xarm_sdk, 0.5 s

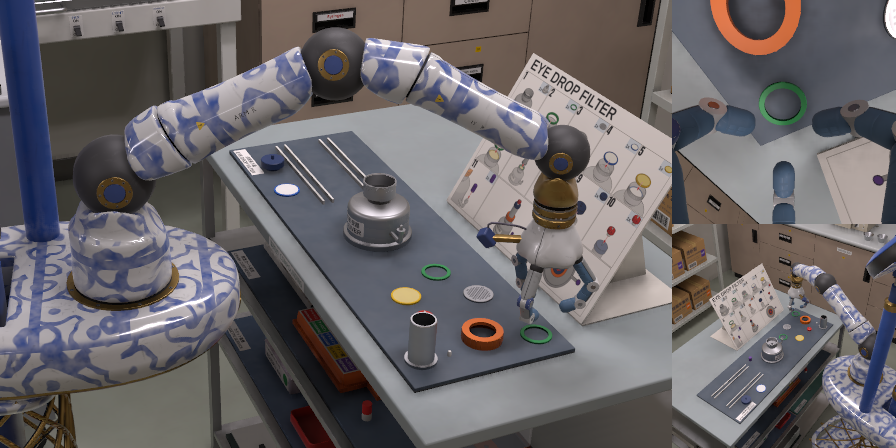R 654 -122 54, 1 0 -100, 70 71 1, 47, tips 0 -31 133, 27 16 132, -28 16 133. Base. Camera 103 -1398 949, 16 86 -49, 98 -17 2
arm.set_servo_cartesian([653.6, -122.2, 53.5, 179.7, 0.3, 135.5])
arm.set_gripper_position(280)
arm.move_thumb(0.0, -31.5, 132.6)
arm.move_index(26.8, 15.6, 132.3)
arm.move_middle(-27.5, 15.7, 132.8)
base.move(0.0, 0.0, 0.0)

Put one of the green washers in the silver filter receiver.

arm.set_servo_cartesian([648.8, -122.4, 18.6, 179.7, 0.3, 135.6])
arm.set_gripper_position(281)
arm.move_thumb(0.0, -31.1, 132.7)
arm.move_index(26.9, 16.0, 132.1)
arm.move_middle(-27.8, 15.9, 132.5)
base.move(-0.1, 0.2, 0.0)
